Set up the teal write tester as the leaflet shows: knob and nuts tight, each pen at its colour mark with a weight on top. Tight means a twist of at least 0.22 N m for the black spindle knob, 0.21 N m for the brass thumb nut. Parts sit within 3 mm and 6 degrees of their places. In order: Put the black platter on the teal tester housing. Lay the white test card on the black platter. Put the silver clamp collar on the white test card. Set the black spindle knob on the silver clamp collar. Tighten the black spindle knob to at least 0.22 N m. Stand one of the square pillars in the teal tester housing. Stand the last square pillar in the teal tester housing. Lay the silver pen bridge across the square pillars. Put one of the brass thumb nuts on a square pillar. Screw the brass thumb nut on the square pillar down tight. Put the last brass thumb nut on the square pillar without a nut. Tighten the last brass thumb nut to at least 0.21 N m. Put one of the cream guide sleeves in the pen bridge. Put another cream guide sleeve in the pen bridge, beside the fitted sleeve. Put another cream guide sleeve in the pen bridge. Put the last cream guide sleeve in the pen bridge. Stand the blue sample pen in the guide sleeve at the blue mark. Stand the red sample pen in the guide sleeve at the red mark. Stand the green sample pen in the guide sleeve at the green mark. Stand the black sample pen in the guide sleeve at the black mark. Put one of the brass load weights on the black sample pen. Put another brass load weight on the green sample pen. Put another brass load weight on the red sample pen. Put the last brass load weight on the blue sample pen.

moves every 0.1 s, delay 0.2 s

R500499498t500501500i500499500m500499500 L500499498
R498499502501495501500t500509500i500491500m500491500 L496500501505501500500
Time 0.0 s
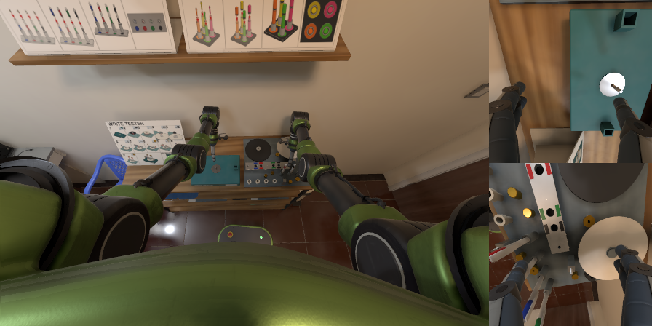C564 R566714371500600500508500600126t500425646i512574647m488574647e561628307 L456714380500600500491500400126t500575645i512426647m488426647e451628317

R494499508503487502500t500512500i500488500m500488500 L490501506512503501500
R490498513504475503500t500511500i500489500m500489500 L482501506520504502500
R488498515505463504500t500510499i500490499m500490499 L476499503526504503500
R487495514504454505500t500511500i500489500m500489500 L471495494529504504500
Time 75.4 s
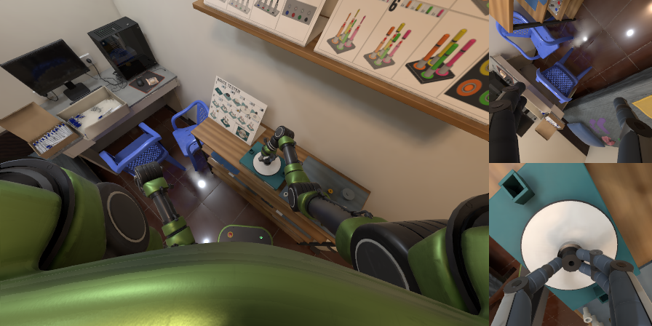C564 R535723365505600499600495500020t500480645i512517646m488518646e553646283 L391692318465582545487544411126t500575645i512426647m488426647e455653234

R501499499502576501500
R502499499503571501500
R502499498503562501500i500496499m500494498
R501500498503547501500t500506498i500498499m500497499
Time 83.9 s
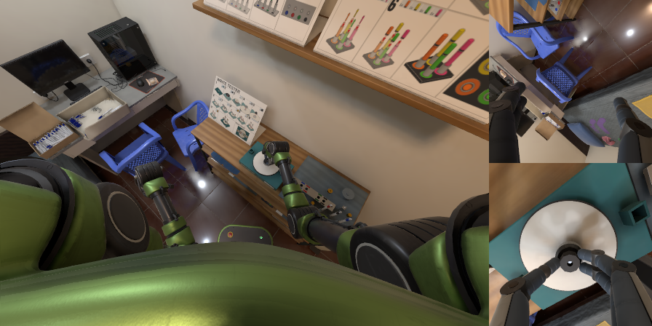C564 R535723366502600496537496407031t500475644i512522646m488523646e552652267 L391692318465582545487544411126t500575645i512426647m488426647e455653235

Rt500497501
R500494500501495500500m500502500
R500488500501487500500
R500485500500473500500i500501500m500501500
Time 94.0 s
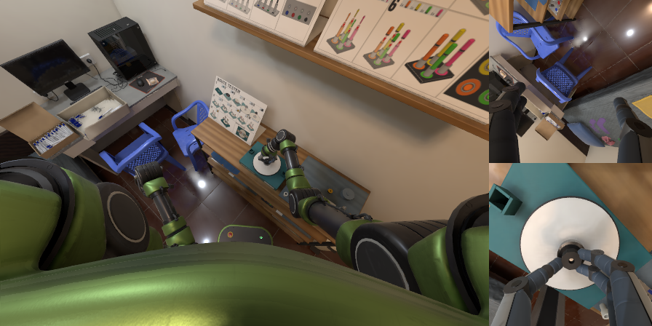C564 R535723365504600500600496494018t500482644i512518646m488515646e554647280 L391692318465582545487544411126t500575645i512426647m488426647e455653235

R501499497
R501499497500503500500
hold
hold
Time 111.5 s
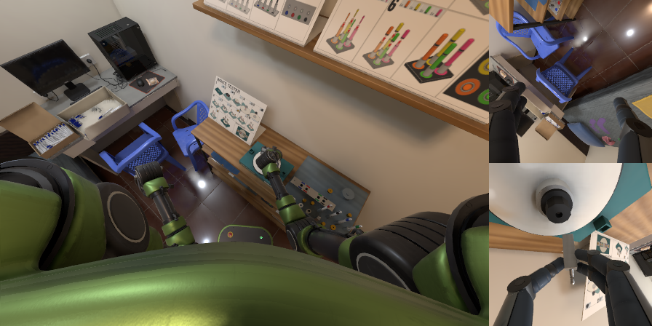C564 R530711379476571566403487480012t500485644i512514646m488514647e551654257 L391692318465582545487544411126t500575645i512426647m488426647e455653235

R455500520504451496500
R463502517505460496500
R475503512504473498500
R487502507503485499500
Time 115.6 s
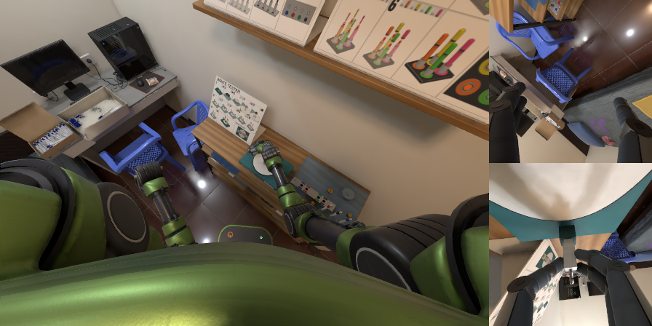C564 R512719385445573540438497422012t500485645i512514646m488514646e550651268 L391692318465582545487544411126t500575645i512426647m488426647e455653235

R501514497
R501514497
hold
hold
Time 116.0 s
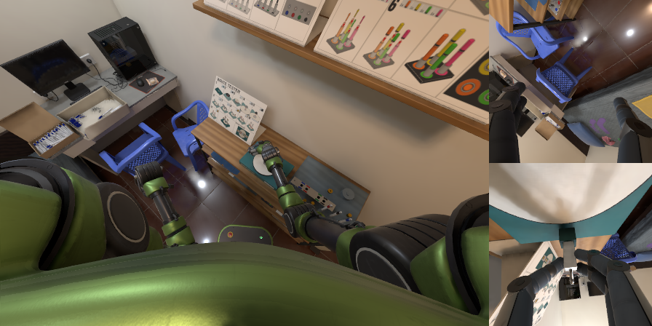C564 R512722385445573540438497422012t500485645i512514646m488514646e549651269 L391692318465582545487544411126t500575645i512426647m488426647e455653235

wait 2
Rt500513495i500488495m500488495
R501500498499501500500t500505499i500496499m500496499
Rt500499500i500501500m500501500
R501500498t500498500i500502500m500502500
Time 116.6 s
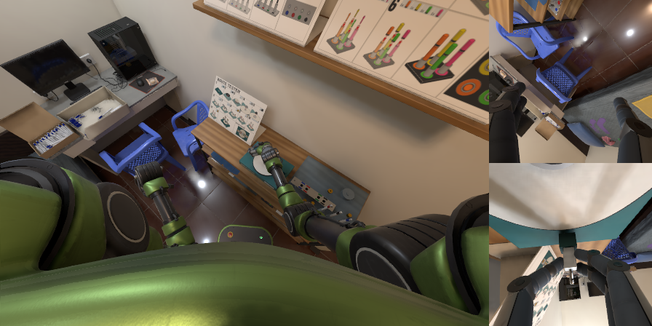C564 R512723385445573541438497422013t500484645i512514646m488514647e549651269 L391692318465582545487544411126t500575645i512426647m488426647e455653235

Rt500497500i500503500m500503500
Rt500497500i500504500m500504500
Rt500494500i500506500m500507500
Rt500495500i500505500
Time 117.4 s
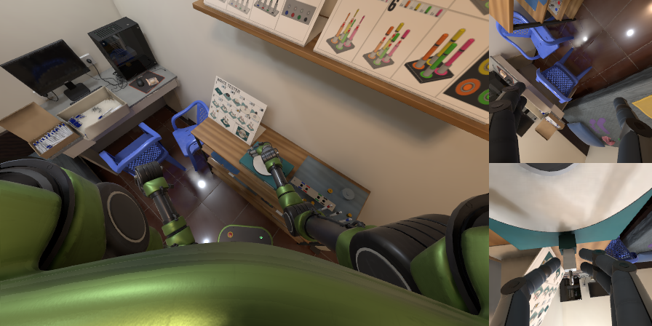C564 R512723385446574540437496422029t500476645i512522647m488523647e549651269 L391692318465582545487544411126t500575645i512426647m488426647e455653235

R500499500
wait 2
R506491495
R513482490
R524475483500504501500
R534471478500510503500
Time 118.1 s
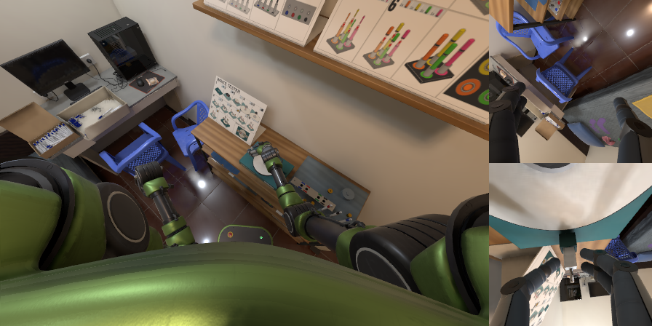C564 R514720383446574540437496422029t500476645i512522647m488523647e550652267 L391692318465582545487544411126t500575645i512426647m488426647e455653235

R546470474499519505500
R555471472498528508500
R560473471497534509500
R559475471498536510500
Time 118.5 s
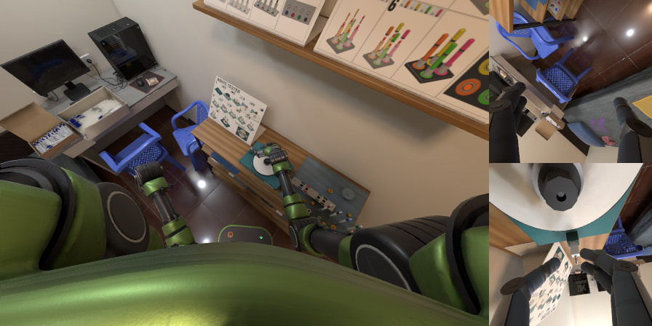C564 R527712376450572549425492435029t500476645i512522647m488523647e554654253 L390692318465582545487544411126t500575645i512426647m488426647e455653235

R550480476498532508500
R539485481499526506500
R524491489499516503500
R512495495500509501500
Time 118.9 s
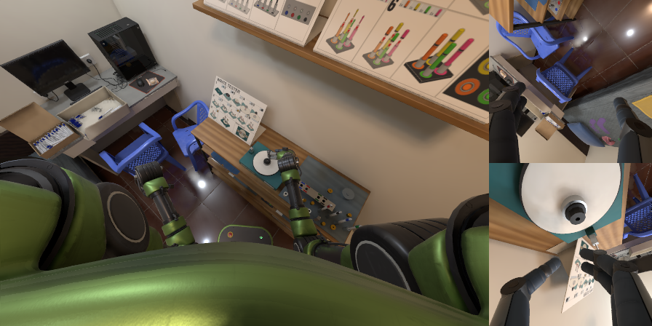C564 R546704368465568564407482469029t500476645i512522647m488523647e555655242 L390692318465582545487544411126t500575645i512426647m488426647e455653235

R504498498
R501499499500501500500
R500500499
hold
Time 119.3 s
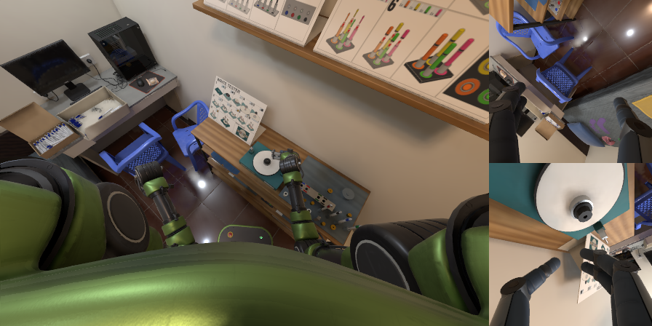C564 R548703367468568566405481474029t500476645i512522647m488523647e555655240 L391692318465582545487544411126t500575645i512426647m488426647e455653235

B496501500
B484504499
B469507497
B457510496
B451512496
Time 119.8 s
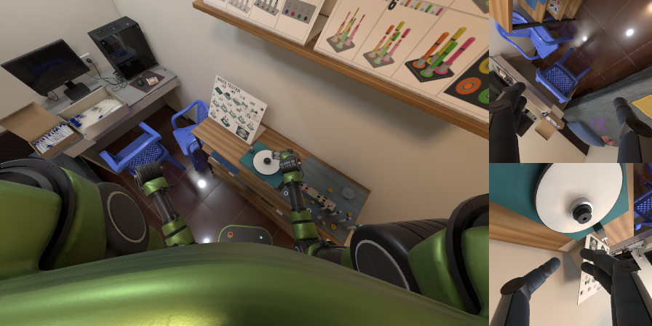C564 R547704365468569565405481474029t500476645i512522647m488523647e554655236 L390692316465582545487543411126t500575645i512426647m488426647e454653231

B453512496
B463509497
B479505498
hold
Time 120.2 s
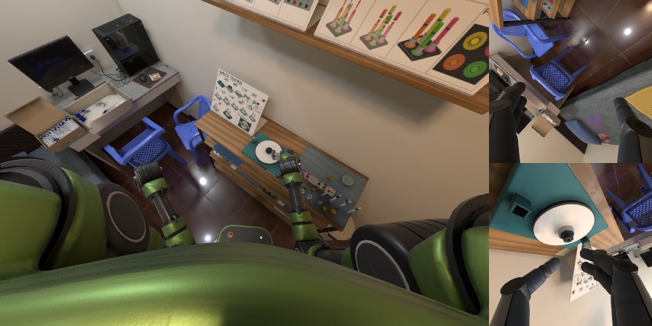C563 R548702368468568566405481474029t500476645i512522647m488523647e556655242 L391691319465582546487545411126t500575645i512426647m488426647e455653236

hold
hold
hold
hold
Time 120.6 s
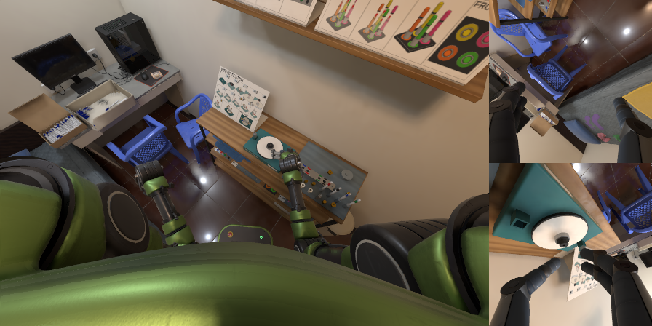C564 R548704368468569565405481474029t500476645i512522647m488523647e555655240 L391692319465582545487543411126t500575645i512426647m488426647e455653235

hold
hold
hold
hold
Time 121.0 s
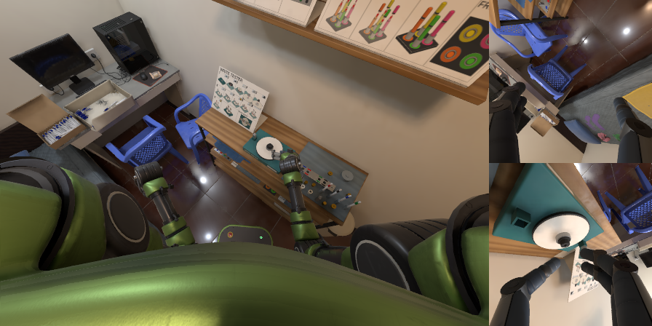C564 R548703368468568566405481474029t500476645i512522647m488523647e556655241 L391692319465582546487544411126t500575645i512426647m488426647e455653236

hold
hold
hold
hold
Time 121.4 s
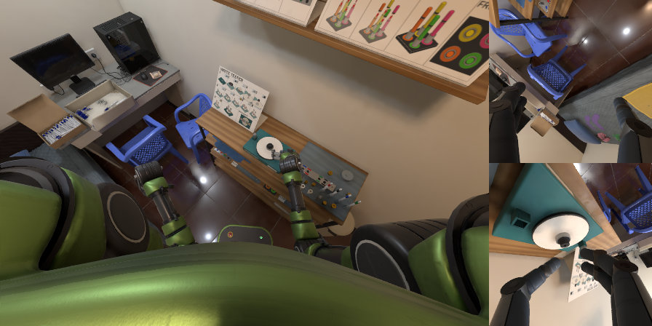C564 R548704367468568566405481474029t500476645i512522647m488523647e555655240 L390692318465582545487544411126t500575645i512426647m488426647e455653235

R508502487500505499500
R518506476499512498500
R530512459498520497500
R539515447498527496500
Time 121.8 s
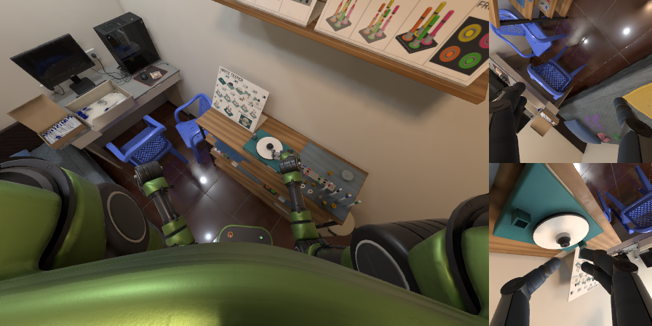C564 R550704364472569567404482479029t500476645i512522647m488523647e556655238 L391692318465582545487544411126t500575645i512426647m488426647e455653235

R546517438497531496500
R548518435497533495500
R549519435497533495500
R549520435497534494500
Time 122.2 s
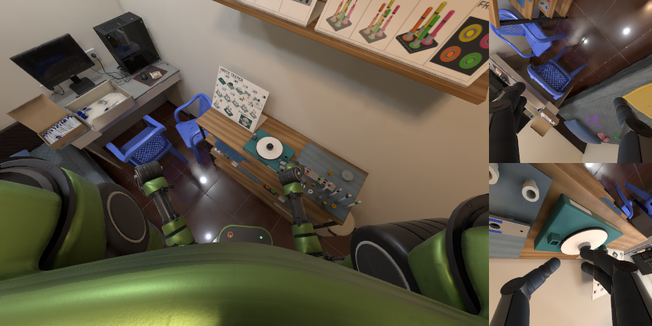C564 R562709349494571570401485506029t500476645i512522647m488523647e557653224 L390692318465582545487544411126t500575645i512426647m488426647e455653235

R550520436497534494500
R550520436497534494500
R551520438497535494500
R551520441497534494500
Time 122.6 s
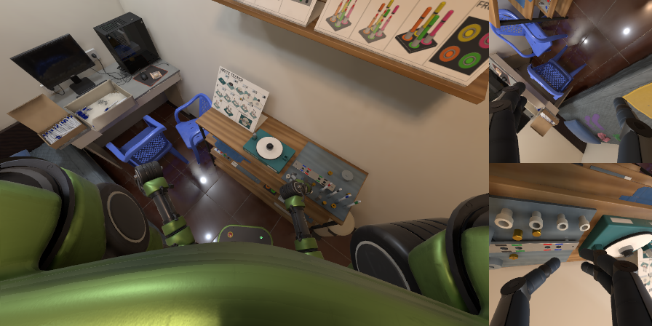C564 R580716327524573564410491544029t500476645i512522647m488523647e557651215 L391692318465582545487544411126t500575645i512426647m488426647e455653235

R545518452497529494500
R537515464498522495500
R523510480498514497500
R512505490
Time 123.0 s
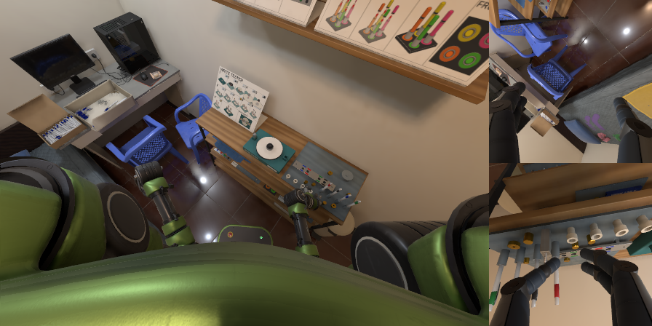C564 R596722309549572549431498573029t500476645i512522647m488523647e554651214 L390692319465582545487544411126t500575645i512426647m488426647e455653236

hold
hold
R500500499500500500500
hold
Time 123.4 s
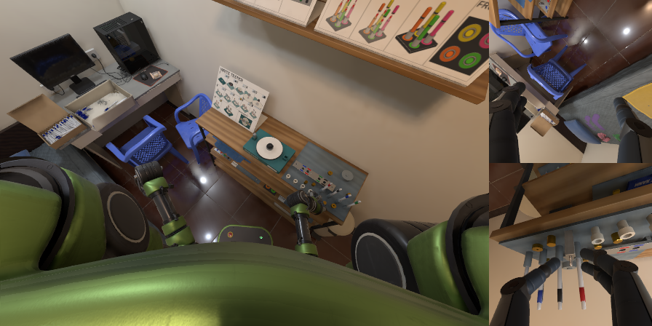C564 R601724305555572543438500578029t500476645i512522647m488523647e553651215 L390692318465582545487544411126t500575645i512426647m488426647e455653235

hold
hold
hold
R500500500
R501501500
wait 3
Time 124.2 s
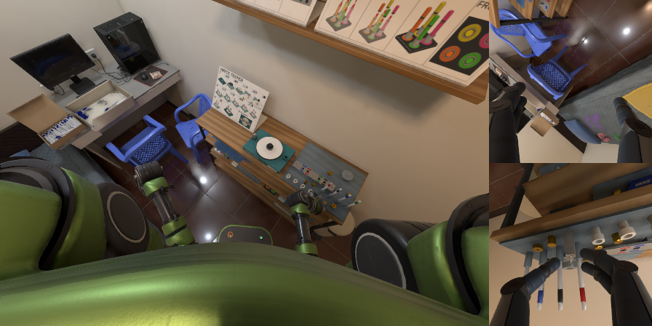C564 R601724305555572543438500578029t500476645i512522647m488523647e553651215 L390692318465582545487544411126t500575645i512426647m488426647e455653235

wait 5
R505506503500498500500
R510513507500496500500m500499500
R514518511t500504499i500497499m500496499
R514518511t500503500i500497500m500496500
R510513508501500500500t500510500i500490500m500495500
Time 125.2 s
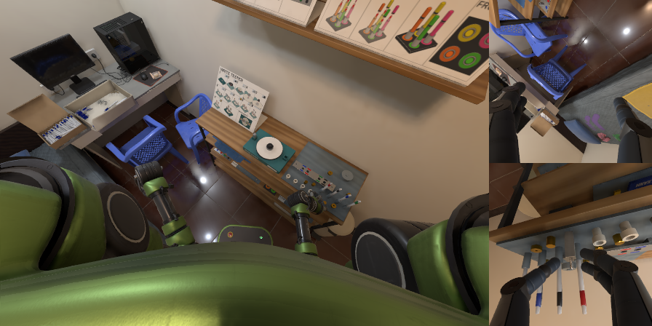C564 R604728307553572545436500576028t500477645i512522646m488522647e552652218 L391692319465582545487544411126t500575645i512426647m488426647e455653236

R505506504501501500500t500504500i500494500m500496500
Rt500504500m500495500
Rt500500501i500499500m500495500
R500500499i500501500m500495500
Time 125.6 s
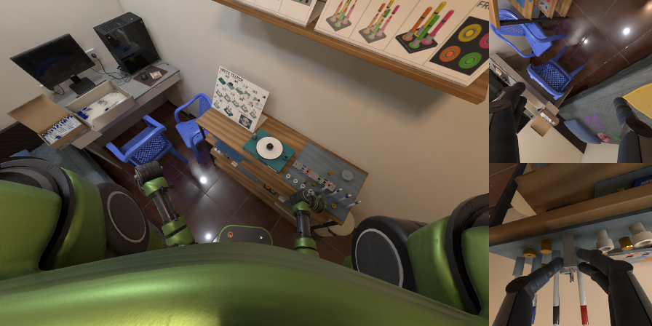C564 R606731309553572545436500577017t500483645i512516647m488518647e551653221 L390692318465582545487544411126t500575645i512426647m488426647e455653235

Rt500509497i500493498m500494498
Rt500519491i500486495m500488495
Rt500523488i500483493m500485493
R500493500t500519491i500485494m500486494
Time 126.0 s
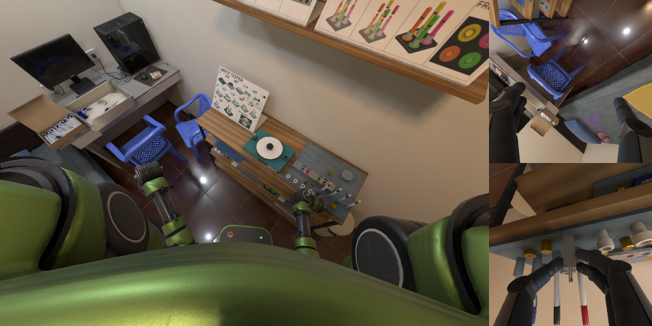C564 R606731309553572545436500577013t500484645i512515646m488515647e552653222 L391692318465582545487544411126t500575645i512426647m488426647e455653235

R500482499i500483493m500485493
R497472505t500519491i500482493m500483493
R491464514500499500500
R482465529500497500500
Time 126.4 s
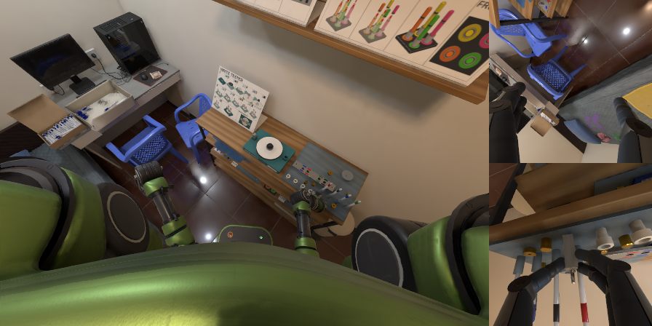C564 R606728309553572545436500577012t500486644i512515646m488515646e551652220 L390692318465582545487544411126t500575645i512426647m488426647e455653235

R473470544501495500500
R466477556501494500500
R462482563501493501500
R460487566501493501500
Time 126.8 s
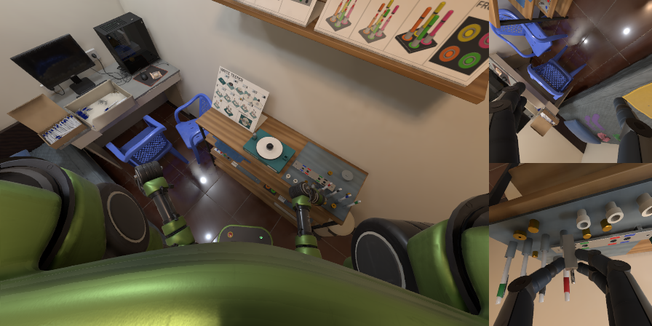C564 R598716322551571548433499574012t500486644i512515646m488515646e555654226 L390692319465582545487544411126t500575645i512426647m488426647e455653236

R459490566501493501500
R458491566501493501500
R458492565501493502500
R458494565501493502500
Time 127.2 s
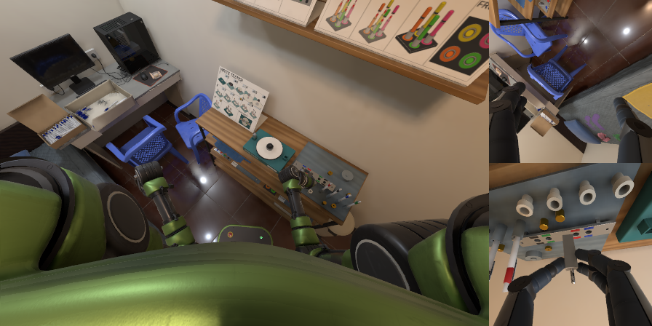C564 R586713342548571552428498569012t500486644i512515646m488515646e555655243 L390692318465582545487544411126t500575645i512426647m488426647e455653235

R459496564501493502500
R463499557501493502500
R470502546501494502500
R479503530
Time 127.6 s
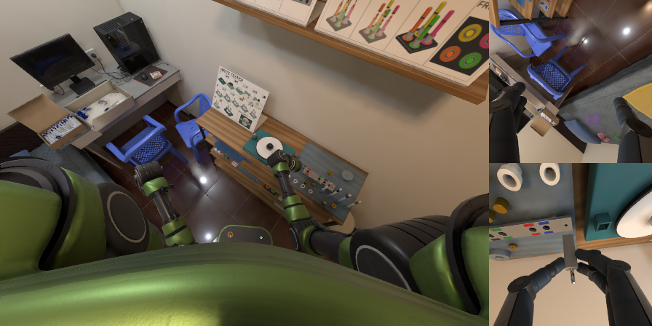C564 R571711366542571556422496563012t500486644i512515646m488515646e551653263 L391692318465582545487544411126t500575645i512426647m488426647e455653235

R489502515
hold
hold
hold
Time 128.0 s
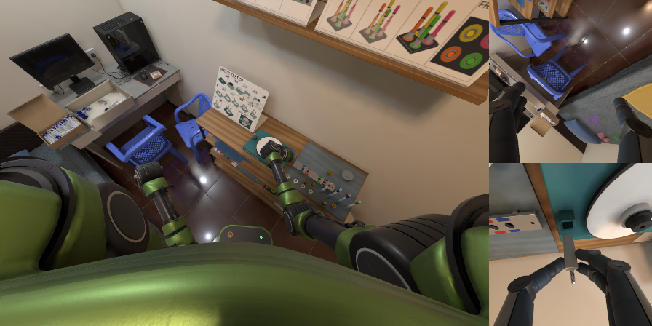C564 R566712374539572558420495560012t500486644i512515646m488515646e549651270 L391692318465582545487544411126t500575645i512426647m488426647e455653235

hold
hold
hold
hold
hold
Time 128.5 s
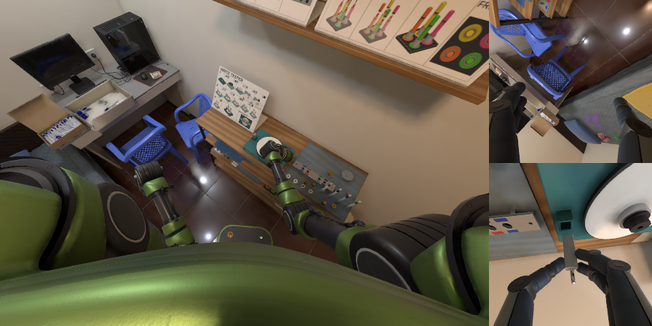C564 R566712374539572558420495560012t500486644i512515646m488515646e549651271 L391692318465582545487544411126t500575645i512426647m488426647e455653235

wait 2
R499503496504499501500
R499506493509499502500
R498509490513499503500
R498509490513499504500
R499509492510499503500
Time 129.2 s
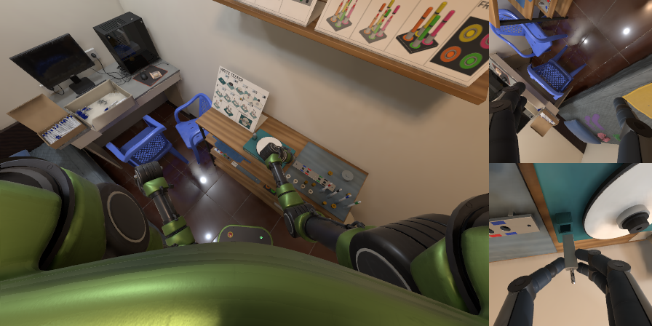C564 R565715372537566565420488558012t500486644i512515646m488515646e550652266 L391692318465582545487544411126t500575645i512426647m488426647e455653235

R500508494
R500506496
R501505495
R501502495
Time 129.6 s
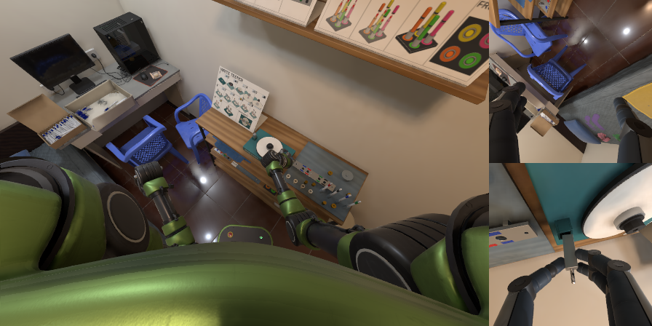C564 R565717371535563569420482557012t500486644i512515646m488515646e550653262 L391692318465582545487544411126t500575645i512426647m488426647e455653235

R501502494499500500500
R500502498495500499500t500518492i500481492m500483492
R500502503490500499500
R499503506487500499500
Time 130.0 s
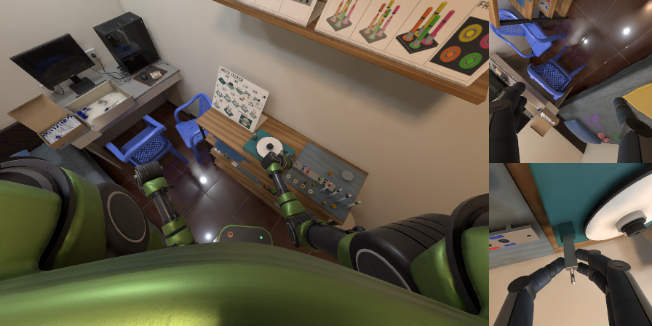C564 R565718370535564569420483557012t500486644i512515647m488515646e551653262 L391692318465582545487544411126t500575645i512426647m488426647e455653235

R500503507486501499500
R499502505489501499500
R500500503
hold
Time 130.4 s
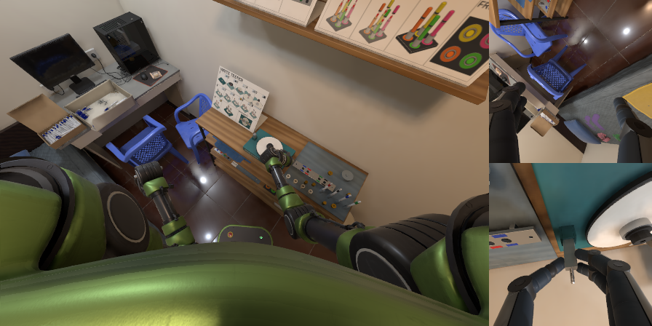C564 R565719372537573558420493559012t500486644i512515646m488514646e549651269 L391692318465582545487544411126t500575645i512426647m488426647e455653235

hold
hold
hold
R500507499
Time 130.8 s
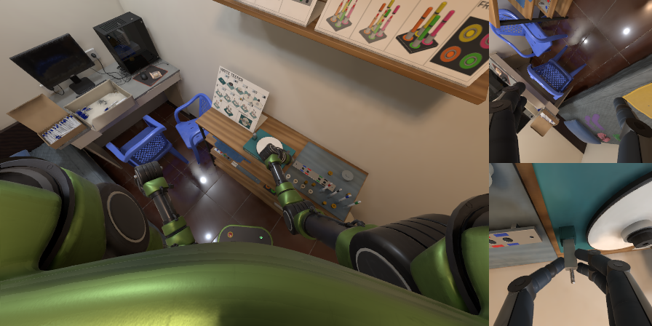C564 R565719372537574557420494560012t500486644i512515646m488514646e549650271 L391692318465582545487544411126t500575645i512426647m488426647e455653235

R500514499
R500513499
hold
hold
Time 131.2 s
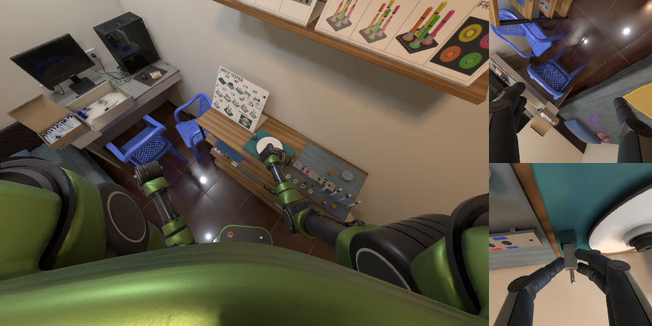C564 R565723372537574557420494560012t500486644i512515646m488514646e548650272 L391692318465582545487544411126t500575645i512426647m488426647e455653235

hold
hold
Rt500510497i500490497m500491497
R501501499500501500500t500499500i500499500m500499500
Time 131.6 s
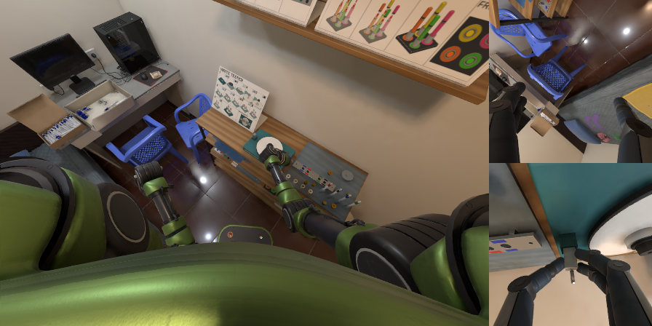C564 R565723372537573557420494560012t500486644i512515646m488515646e548650273 L391692318465582545487544411126t500575645i512426647m488426647e455653235

Rt500499500i500501500m500501500
Rt500497500i500503500m500503500
Rt500497500i500504500m500504500
Rt500494500i500506500m500506500
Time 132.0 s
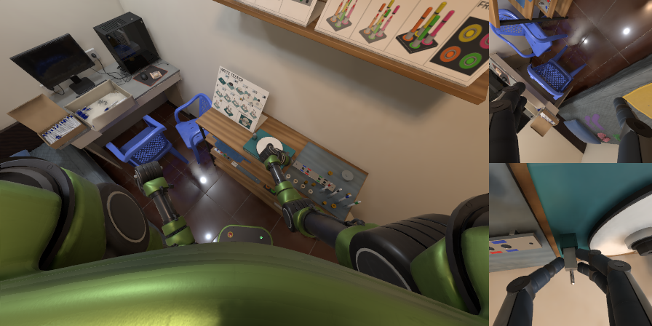C564 R565724372537574557420494560016t500483645i512517647m488517647e548650273 L391692318465582545487544411126t500575645i512426647m488426647e455653235

hold
Rt500496500
hold
R500499499
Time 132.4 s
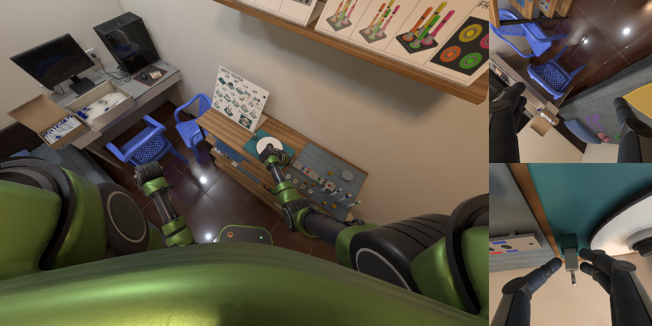C564 R565724372537574557420494560028t500477645i512522647m488522647e548650273 L391692318465582545487544411126t500575645i512426647m488426647e455653235

R500498499
hold
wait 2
R496490491
R492481483500498500500t500495501i500504500m500504500
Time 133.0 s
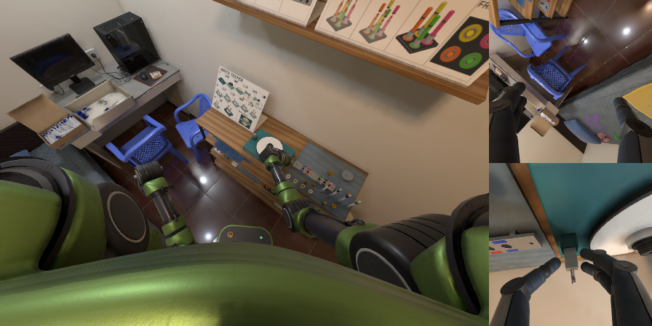C564 R565723372537574556420494560029t500477645i512522647m488522647e548650273 L391692318465582545487544411126t500575645i512426647m488426647e455653235

R492476475497492501500t500487501i500513500m500513500
R499477471493484501500t500485500i500515500m500515500
R513485471487474502500
R528495474483465503500
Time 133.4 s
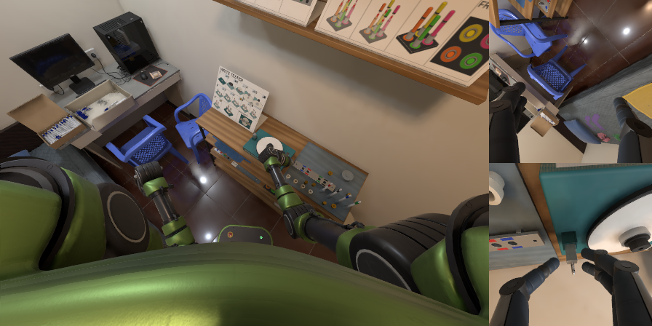C564 R563717366532576557416495554048t500467646i512532647m488532647e550653262 L391692318465582545487544411126t500575645i512426647m488426647e455653235

R540504478479459502500
R547510481478456501500
R550513484478455498500
R551514485479456496500
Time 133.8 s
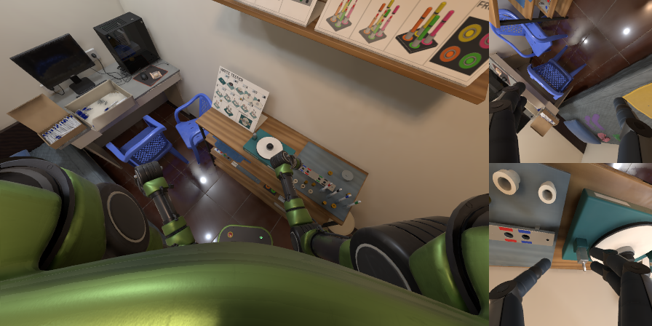C564 R573717358506588546401500514059t500461645i512538647m488538647e555655250 L390692318465582545487544411126t500575645i512426647m488426647e455653235

R551514485480456494500
R550514486481457493500
R550514486482457491500
R548514487483458490500
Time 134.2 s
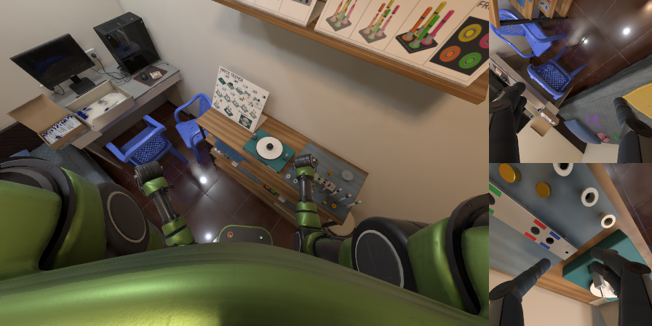C564 R587722354493596526405501469060t500461645i512538647m488538647e557655251 L390692318465582545487544411126t500575645i512426647m488426647e455653235

R541513488485463491500
R533510491488470492500
R521506494493481494500
hold
